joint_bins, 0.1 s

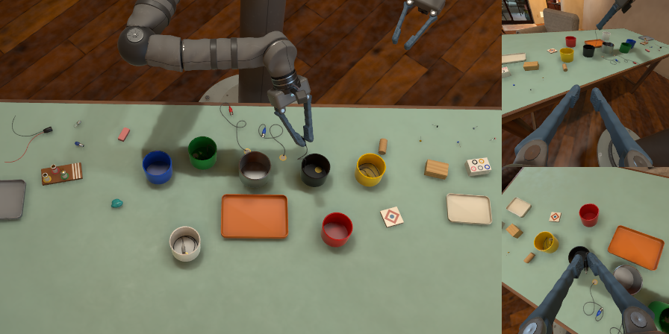R joints 78 51 -82 117 77 -87 -92, 602 -201 974, 59 7 -81, 12 -99 0, 9. L joints -17 84 -12 127 142 -22 106, 424 228 943, 45 -79 -42, -88 -47 -5, 23. Camera 1294 -753 2422, -41 24 -88, 45 89 3

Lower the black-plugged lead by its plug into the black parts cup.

126 122 126 128 125 125 135 15 128 128 128 128 128 128 128 48
